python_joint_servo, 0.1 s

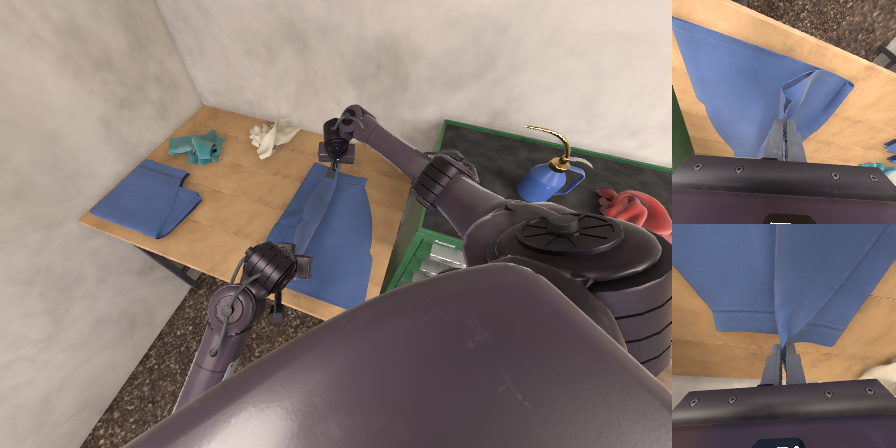R joints 48 31 -37 47 -49 -50 99, 672 -387 861, 32 -22 -92, 60 80 2, 5. L joints 5 7 -48 113 -19 -86 32, 387 -84 932, 36 -23 -90, 59 80 3, 3. Torso joints 813. Base. Head -32 57. Camera 115 -39 1510, 46 -28 -84, -52 -85 0
right.servo_j([0.835, 0.547, -0.654, 0.820, -0.850, -0.872, 1.720])
right.gripper.move(0.005)
left.servo_j([0.094, 0.120, -0.843, 1.969, -0.335, -1.505, 0.567])
left.gripper.move(0.003)
torso.move(0.813)
base.move(0.000, 0.000, 0.000)
head.move(-0.551, 0.999)

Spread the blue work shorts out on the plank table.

right.servo_j([0.815, 0.556, -0.634, 0.839, -0.838, -0.871, 1.753])
right.gripper.move(0.003)
left.servo_j([0.123, 0.130, -0.900, 1.953, -0.340, -1.501, 0.574])
left.gripper.move(0.000)
